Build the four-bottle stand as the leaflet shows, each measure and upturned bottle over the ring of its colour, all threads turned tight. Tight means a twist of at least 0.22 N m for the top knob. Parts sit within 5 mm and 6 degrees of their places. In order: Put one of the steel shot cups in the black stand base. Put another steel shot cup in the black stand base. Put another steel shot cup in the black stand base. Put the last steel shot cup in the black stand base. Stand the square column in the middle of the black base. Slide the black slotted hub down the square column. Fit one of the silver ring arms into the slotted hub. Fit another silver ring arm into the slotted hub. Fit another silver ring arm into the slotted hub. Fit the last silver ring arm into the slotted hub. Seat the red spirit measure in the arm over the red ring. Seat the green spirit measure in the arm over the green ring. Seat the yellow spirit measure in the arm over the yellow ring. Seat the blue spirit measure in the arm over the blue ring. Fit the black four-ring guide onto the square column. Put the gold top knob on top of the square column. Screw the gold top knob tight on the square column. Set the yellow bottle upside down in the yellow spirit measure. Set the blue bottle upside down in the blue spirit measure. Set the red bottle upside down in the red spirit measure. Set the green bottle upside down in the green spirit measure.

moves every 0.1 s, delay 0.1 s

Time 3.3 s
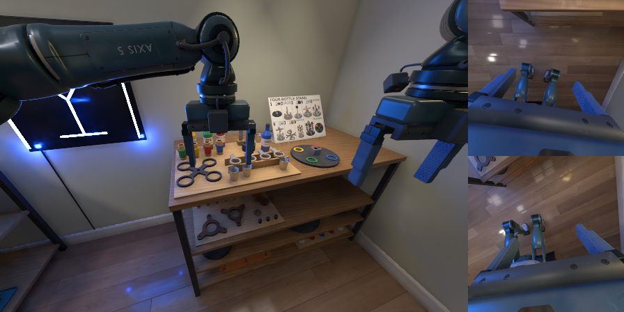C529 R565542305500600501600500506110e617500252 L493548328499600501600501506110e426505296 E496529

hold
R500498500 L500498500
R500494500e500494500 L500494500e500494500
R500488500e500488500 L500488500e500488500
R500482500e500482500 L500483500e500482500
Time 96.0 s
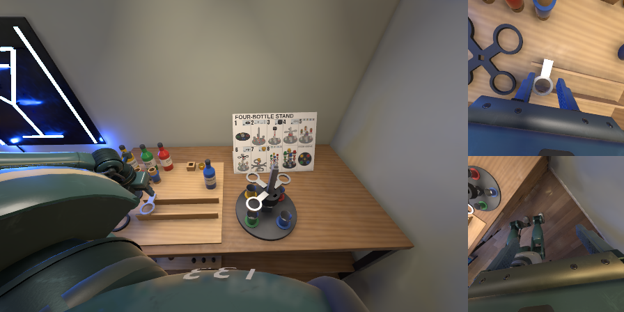C540 R595539257500600500586500449110e609496184 L415626344499597524600500503042e377534279 E530540

L501500500
L502500500
hold
hold
hold
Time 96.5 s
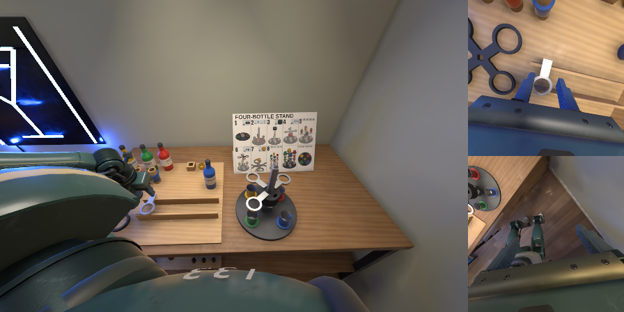C540 R595539257500600500586500449110e609496184 L416626344499597524600500503042e377534279 E530540

B500500497
B499499485
B499498466
B499497450
B499497442
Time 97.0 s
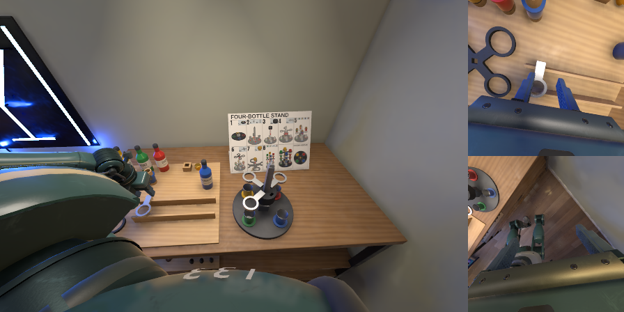C540 R595539257501600500586500449110e610496184 L416626344499597524600500503042e378534279 E530540

B499496444
B499497454
B499498472
hold
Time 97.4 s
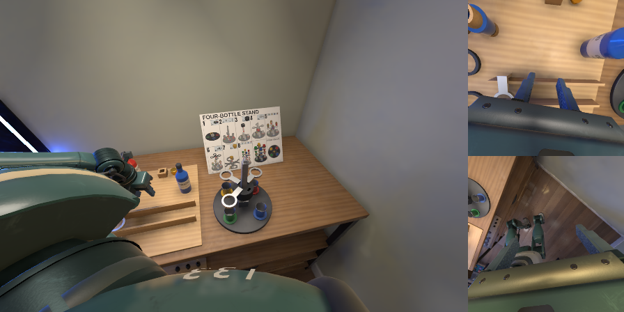C540 R595539257500600501586500449110e609496184 L416626344499597524600500503042e377534279 E530540

hold
hold
hold
hold
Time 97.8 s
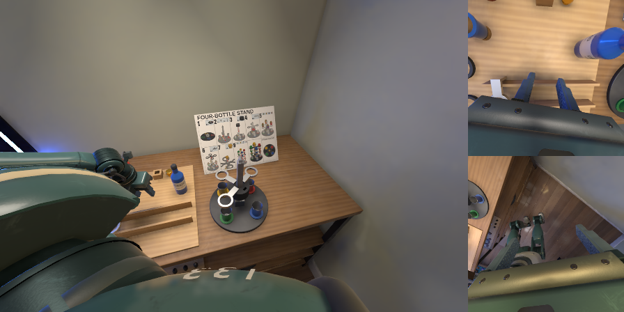C540 R595539257500600500586500449110e609496184 L416626344499597524600500503042e377534279 E530540

hold
L494493495500499500500
L485487489499497500500
L471491478498493500500
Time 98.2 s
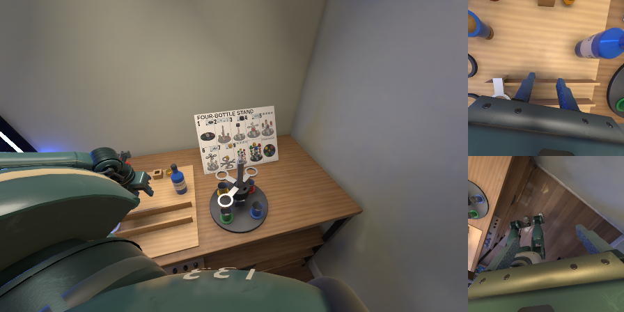C540 R595539257500600500586500449110e609496184 L414624342498597524600501504042e377533278 E530540

L459498470498490499500e500485460
L454502465498489499500e503486459
L456504467498489499500e504488464
L467509476498492500500e503494480
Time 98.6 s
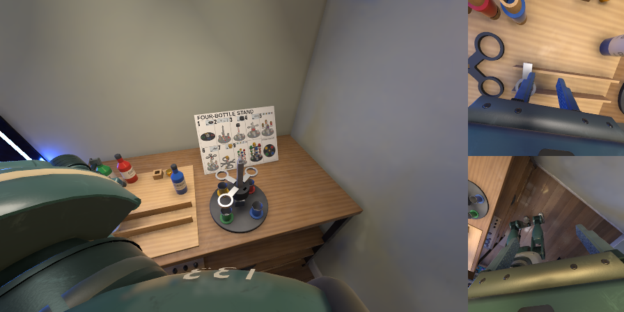C540 R595539257500600500586500449110e609496184 L398623330496598520598500518042e377527263 E530540

L480513488499495500500
L492511496
hold
L500500500
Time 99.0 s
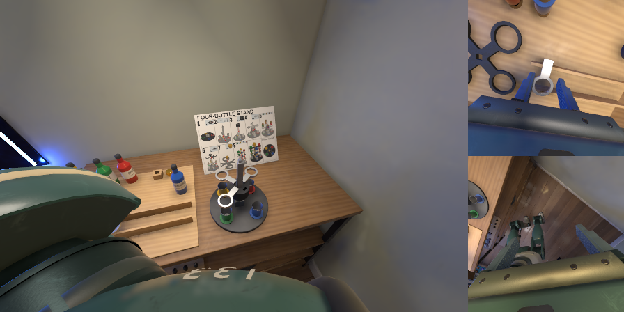C540 R595539257500600500586500449110e609496184 L390627325496598519597500524042e378526257 E530540

hold
L500502500
L499513502499500500500
L499523504
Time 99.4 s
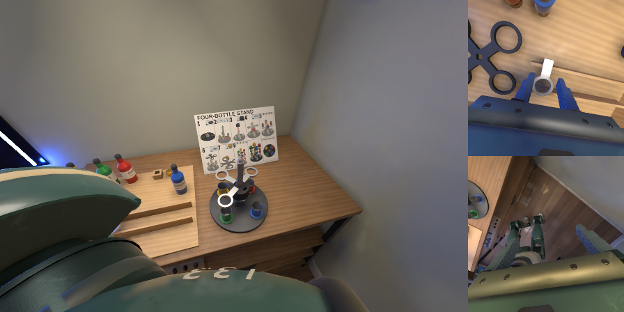C540 R595539257500600500586500449110e609496184 L390628325495598519597500524042e378526258 E530540

L499528505e496513518
L499526504500501500473e497514516
L500516503
hold
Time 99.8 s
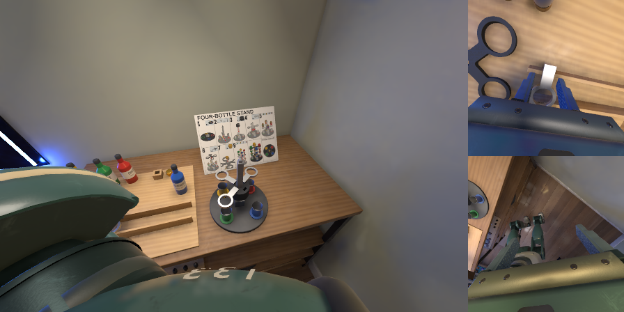C540 R595539257500600500586500449110e609496184 L390639327496598518597500523038e376531265 E530540

L500500500
hold
hold
L500498500
L500487500500500500493
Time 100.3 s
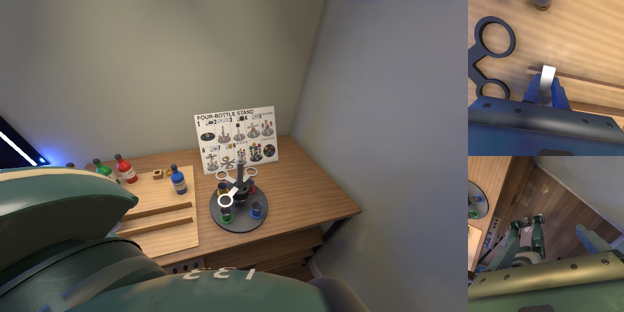C540 R595539257500600500586500449110e609496184 L390639327496598518597500523021e376532266 E530540

L502474501500499500504
L514466504e502490486
L529463507499498500500e502494494
L544466511499496500500e500500505
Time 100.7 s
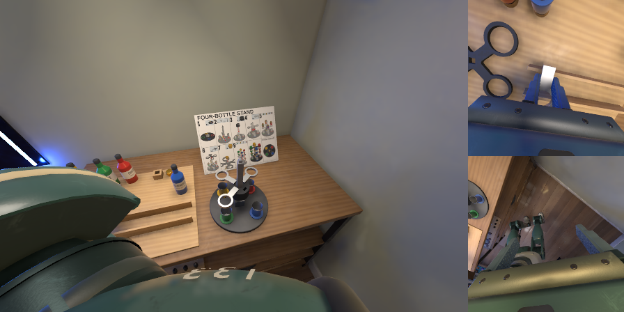C540 R595539257500600500586500449110e609496184 L392630328495598518597500524021e377529262 E530540

L552471513499495500500e498505516
L555474514500496500500e498510525
L555474514500496500500
L555474514500495500500
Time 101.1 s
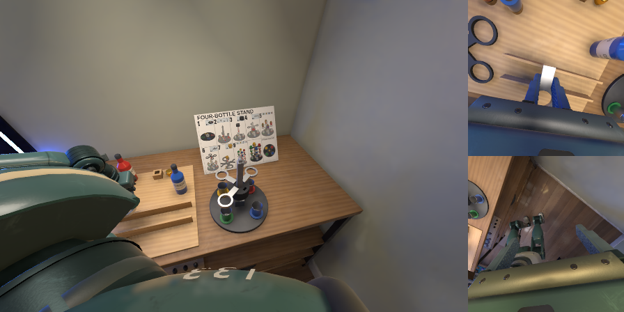C540 R595539257500600500586500449110e609496184 L412617333494598518595501530021e377530268 E530540

L556473514499495500500
L555473514499495500500
L555473514500495500500
L555474514500495500500
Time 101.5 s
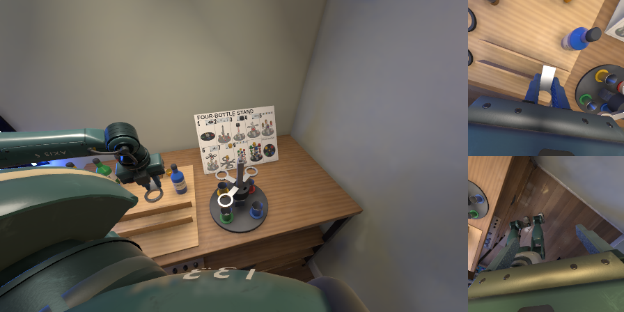C540 R595539257501600500586500449110e609496184 L435605339492598517593501537021e379536287 E530540

L555474515500496500500
L555474515500496500500
L555474515500495500500e544511557
L556473515500495500500e551504553
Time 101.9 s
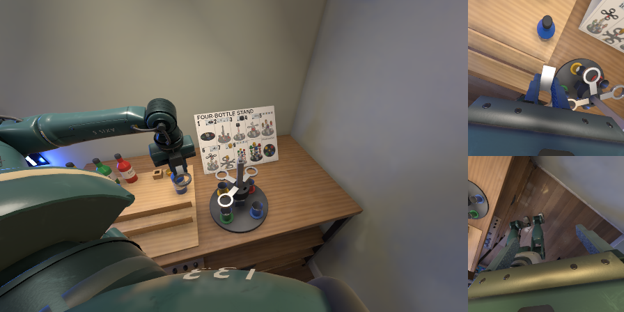C540 R595539257501600500586500449110e609496184 L459594345491598517590500543021e392544313 E530540

L555473515500495500500
L555473514500495500500
Re500501500 L556474513500495500500e557485532
L557473508500496500500e556470525
